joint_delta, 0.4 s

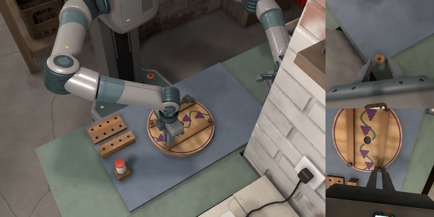R joints 106 41 -117 96 -80 73 -30, 639 -275 869, 0 0 -100, 99 -17 0, 16. L joints 93 14 -104 50 -80 82 -87, 789 148 852, -1 0 -100, -85 53 0, 58. Torso joints 631. Base. Camera 1108 -698 1966, -44 37 -81, 65 76 -1

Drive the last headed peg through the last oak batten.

R473501496495485479494492 L499498500495500501498500 B500500500
